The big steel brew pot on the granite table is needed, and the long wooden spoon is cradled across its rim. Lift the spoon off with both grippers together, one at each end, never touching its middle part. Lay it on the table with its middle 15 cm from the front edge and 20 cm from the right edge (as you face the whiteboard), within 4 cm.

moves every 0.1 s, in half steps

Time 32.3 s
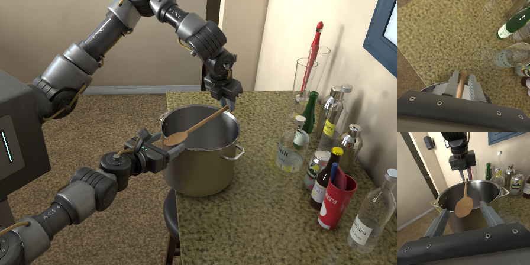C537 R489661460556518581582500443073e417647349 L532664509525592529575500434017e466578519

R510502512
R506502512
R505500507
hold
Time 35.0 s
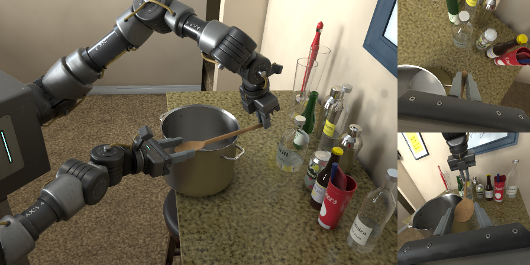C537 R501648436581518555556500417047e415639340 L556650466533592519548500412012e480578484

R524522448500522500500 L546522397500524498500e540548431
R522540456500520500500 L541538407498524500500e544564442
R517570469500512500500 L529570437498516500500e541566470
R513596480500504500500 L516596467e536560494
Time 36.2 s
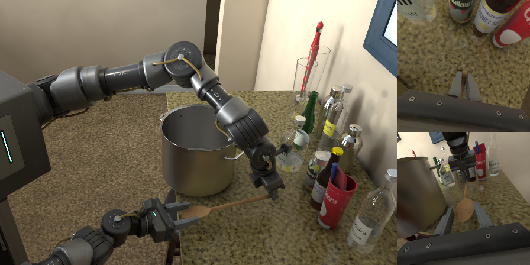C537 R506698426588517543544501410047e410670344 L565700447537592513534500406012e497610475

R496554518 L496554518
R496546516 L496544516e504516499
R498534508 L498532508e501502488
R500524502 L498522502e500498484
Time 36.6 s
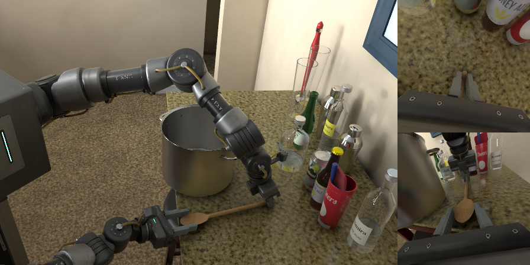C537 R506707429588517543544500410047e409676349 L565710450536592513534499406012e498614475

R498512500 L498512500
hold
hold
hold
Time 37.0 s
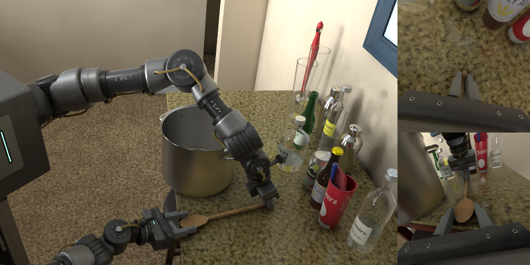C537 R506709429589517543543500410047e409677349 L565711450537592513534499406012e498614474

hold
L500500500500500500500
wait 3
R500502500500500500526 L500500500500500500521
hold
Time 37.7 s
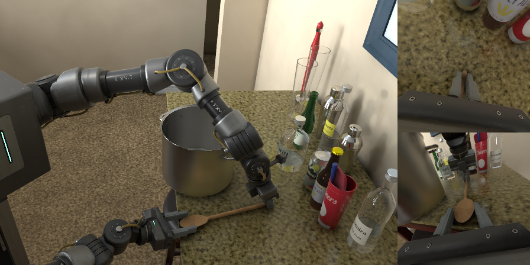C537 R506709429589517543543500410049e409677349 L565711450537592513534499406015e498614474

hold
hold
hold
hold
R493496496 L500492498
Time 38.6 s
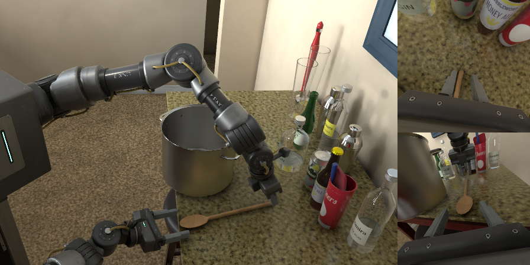C537 R497706425589518543543500410073e406676340 L565702448536592513534500406033e496608473

R424442464 L499392485
R433434469 L501390496500500502500
R440434474 L500390502499504504500
R448440476 L500388502501508504500
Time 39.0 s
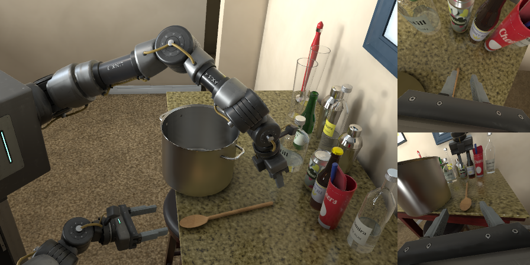C537 R485696419589518543543500410073e402671327 L565682446536592513534500406033e492596472

R453448479 L496388499501512504500e480458500
R465462484 L484394500501514506507e483468511
R482478490 L460410505502520511500e477462528
L435434514501526513500
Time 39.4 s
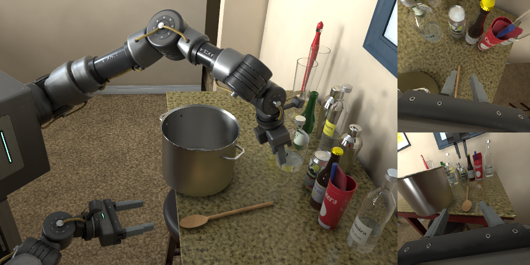C537 R477687415589517543543500410073e400666320 L562659446533594509523502403033e487588474

L412462519503530515500
L394482523503532515500
L386494524502532517500
L385496521502532517500
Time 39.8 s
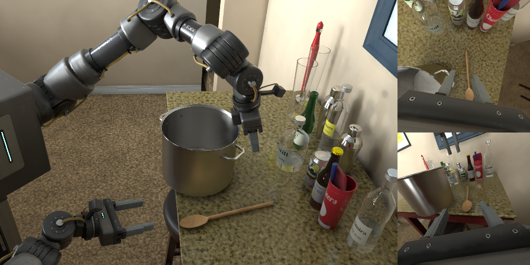C537 R477686415589517543544500410073e400666320 L542653450525597504501504400040e480580489

L386498522502532517500e463478572
L386498524500532516500e460478567
L384498523500532516500
L386498524502532517500e457480554
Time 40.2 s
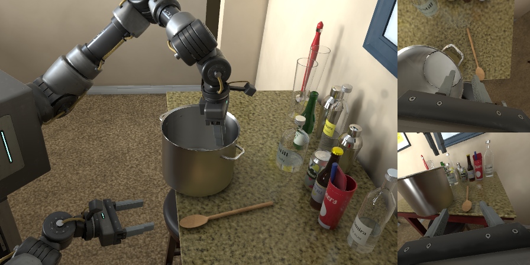C537 R477687415589517543544500410073e400666320 L520652454516599501479504402040e472576504

L393498521503530515500e457480546
L401500519503526515500
L414502516501524515500
R500500500 L433512514501524515500
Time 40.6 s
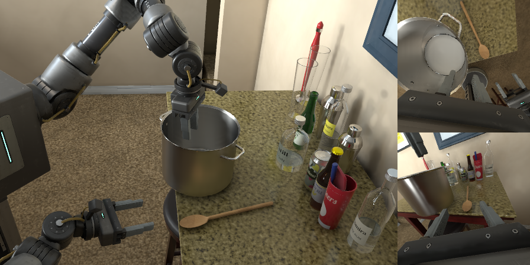C537 R477686415589517543544500410073e400666320 L500652458507600500460502408040e465573512

L461526508501524513500
L483532504502520511500
L496522501
hold
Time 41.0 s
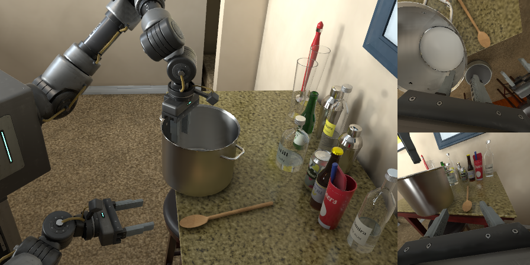C537 R477687415589517543543500410073e400666320 L495657459500600500449500414040e466576514

hold
L498498500
hold
hold
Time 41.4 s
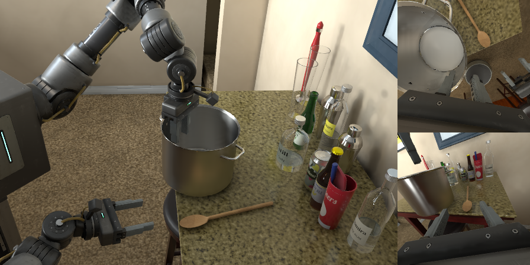C537 R476686415589517543544500410073e400666320 L495657459500600500449500414040e466576514

hold
L500500498
hold
hold
hold
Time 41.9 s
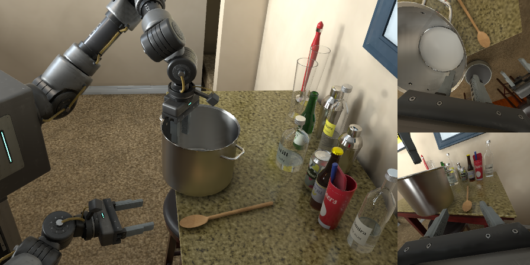C537 R477686415589517543543500410073e400666320 L495657459500600500449500414040e466576514

L498520500
L496540499500502500500
L494554499
L496552499500502500500
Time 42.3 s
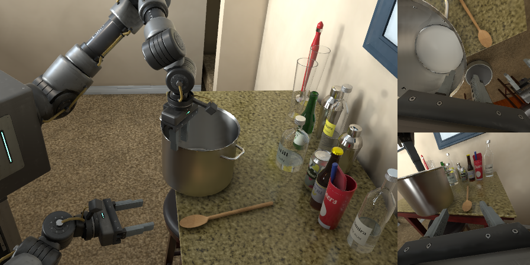C537 R477687415589517543543500410073e400666320 L495665459500600500448500415040e469578514

L494546501
L494536501500502500500
L496520499
hold
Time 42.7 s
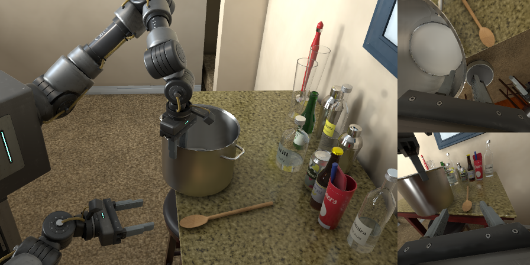C537 R477687415589517543543500410073e400666320 L494671458500600500447500415040e472582514

hold
L500498500500500500460
hold
hold
hold
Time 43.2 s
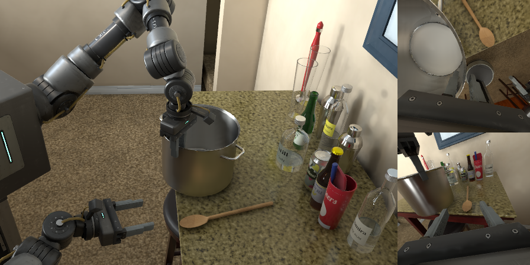C537 R477687415589517543543500410073e400666320 L494671458500600500447500415017e472582514

hold
hold
L500500500
L510500508500496500500
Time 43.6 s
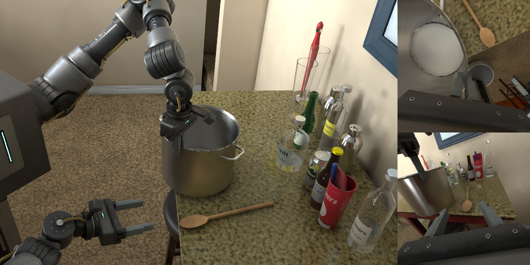C537 R477687415589517543543500410073e400666320 L494671459500600500447501415007e472581514

L524500520500492500500
L542500534498486502500
L553500545498482502500
L560500552500476500500
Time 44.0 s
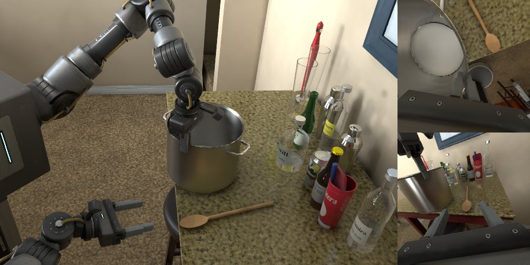C537 R477686414589517543543500410073e400666320 L501671464500600500453500412007e472584516

L563500555500472500500e497506514
L567500558500466500500e496502509
L570500561498464500500
L569500559498462500500
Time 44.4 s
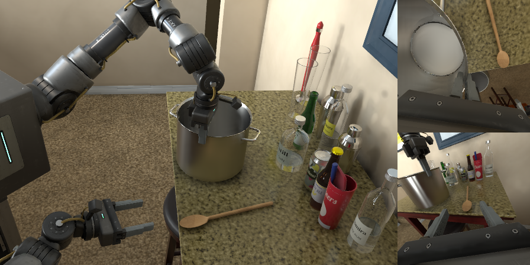C537 R477687414589517543544500410073e400666320 L514671475500600500472500404007e472585518

L565500558500462500500
L559500556500462500500
L555500555500462498500e506500493
L550500552498462498500e504498491
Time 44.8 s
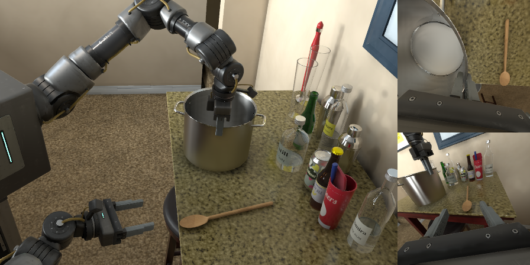C537 R477687415589517543543500410073e400666320 L524671484499600500494500400007e474586517

L546500551500464498500
L539500548498468498500
L533500544500470498500
L525500536498476498500
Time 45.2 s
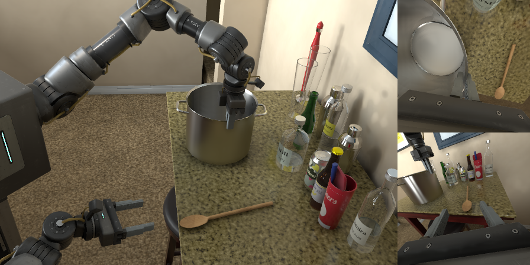C537 R477687415589517543543500410073e400666320 L533671493499600500517500401007e475587515

L518500531500480498500
L510500521
hold
L500500502498498500500
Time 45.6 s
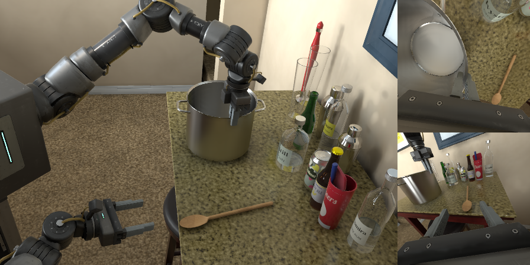C537 R477687415589517543543500410073e400666320 L536671498500600501527501404007e476588515

hold
hold
L500500502498498500526
hold
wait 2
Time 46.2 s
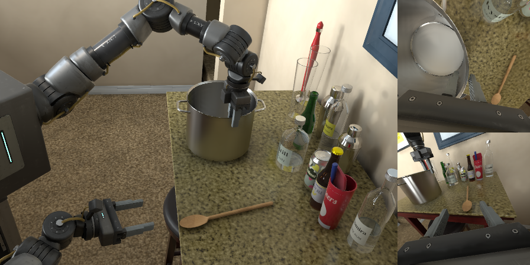C537 R477687415589517543544500410073e400666320 L536671498500600500528500404032e476588515

hold
hold
L498486498
L498464500
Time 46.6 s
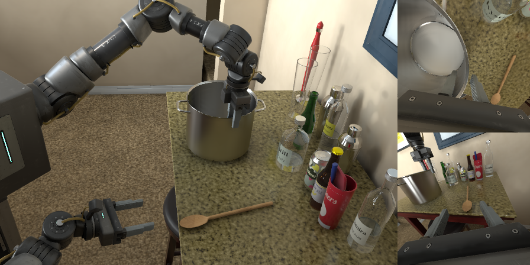C537 R477687415589517543543500410073e400666320 L536670498500600500528500404033e476588515

L494440499
L486424499
L474420496e463444481
L461430493
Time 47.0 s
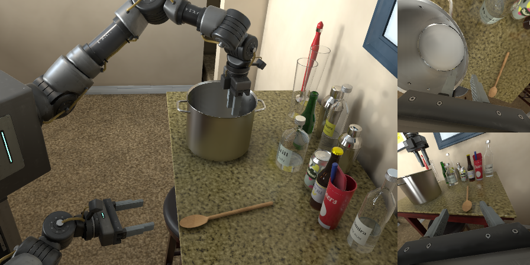C537 R477687415589517543543500410073e400666320 L534657498500600500528500404033e471580512

L455440492
L454450494
L468464497
L484482498
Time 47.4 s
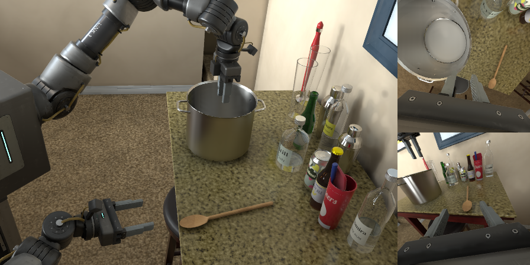C537 R477686415589517543544500410073e400666320 L525646496500600500528500404033e463573513

hold
L500500498
hold
hold
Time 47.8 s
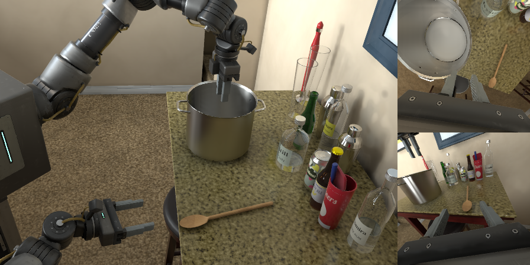C537 R477687415589517543543500410073e400666320 L525646496500600500528500404033e463572513

hold
L498498500
L498498500
hold
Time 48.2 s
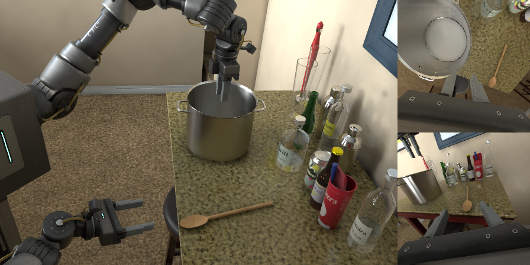C537 R477687415589517543543500410073e400666320 L525646496500600500528500404033e463572513

hold
hold
hold
hold
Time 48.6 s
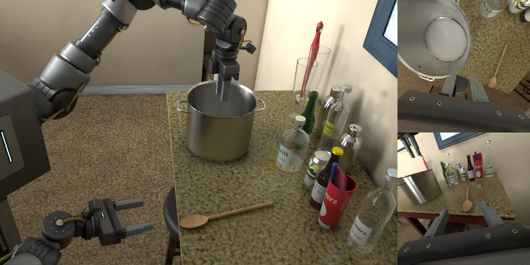C537 R477687415589517543543500410073e400666320 L525646496500600500528500404033e463572513

hold
hold
hold
hold
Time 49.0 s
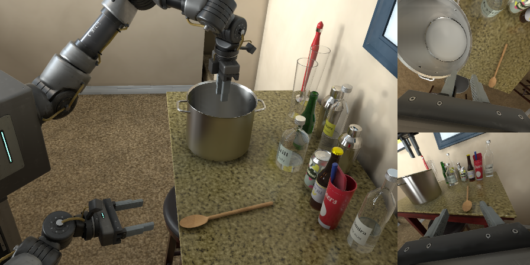C537 R477687415589517543543500410073e400666320 L525646496500600500528500404033e463572513

done
